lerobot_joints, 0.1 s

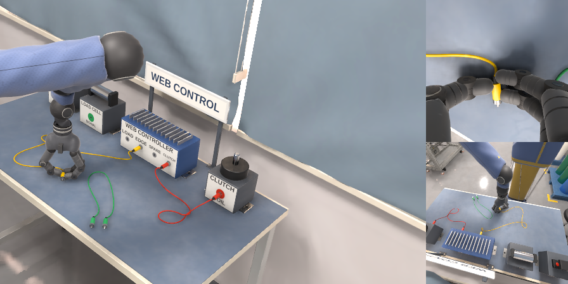R joints 103 29 -128 117 -58 -4 -144, 628 -137 823, -1 -1 -100, 74 -67 0, 5, tips 0 -17 158, 15 7 160, -15 15 160. Torso joints 724. Camera -152 -1418 1925, 66 54 -52, 69 -71 13
{"j1.pos": 102.6, "j2.pos": 29.2, "j3.pos": -127.8, "j4.pos": 117.3, "j5.pos": -57.6, "j6.pos": -3.6, "j7.pos": -144.4, "grip.pos": 3, "thumb_x.pos": 0.0, "thumb_y.pos": -16.6, "thumb_z.pos": 158.0, "index_x.pos": 15.2, "index_y.pos": 6.7, "index_z.pos": 160.4, "middle_x.pos": -15.2, "middle_y.pos": 15.1, "middle_z.pos": 159.8, "t1.pos": 723.8}

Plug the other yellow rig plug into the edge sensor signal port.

{"j1.pos": 102.6, "j2.pos": 29.2, "j3.pos": -127.8, "j4.pos": 117.2, "j5.pos": -57.6, "j6.pos": -3.5, "j7.pos": -144.4, "grip.pos": 0, "thumb_x.pos": 0.0, "thumb_y.pos": -1.6, "thumb_z.pos": 149.3, "index_x.pos": 15.2, "index_y.pos": -5.6, "index_z.pos": 152.3, "middle_x.pos": -15.2, "middle_y.pos": 2.7, "middle_z.pos": 153.6, "t1.pos": 723.8}
